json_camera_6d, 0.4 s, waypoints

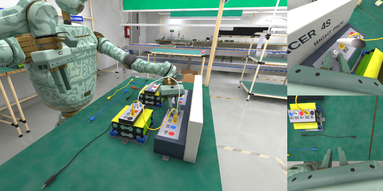R -251 -25 485, 14 91 38, -13 40 -91, 20. L 142 71 677, 13 93 -33, -98 7 -19, 23. Base. Camera 431, 1 -91 -41
{"right": {"position": [-0.251, -0.025, 0.485], "rotation": [0.981, -0.076, -0.179, -0.134, 0.401, -0.906], "gripper": 0.020}, "left": {"position": [0.142, 0.071, 0.677], "rotation": [0.154, -0.350, -0.924, -0.980, 0.065, -0.188], "gripper": 0.023}, "base": [0.000, 0.000, 0.000]}

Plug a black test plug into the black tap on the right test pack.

{"right": {"position": [-0.255, 0.001, 0.475], "rotation": [0.991, -0.123, -0.058, -0.004, 0.400, -0.916], "gripper": 0.032}, "left": {"position": [0.142, 0.052, 0.698], "rotation": [0.154, -0.350, -0.924, -0.980, 0.065, -0.188], "gripper": 0.023}, "base": [0.000, 0.000, 0.000]}
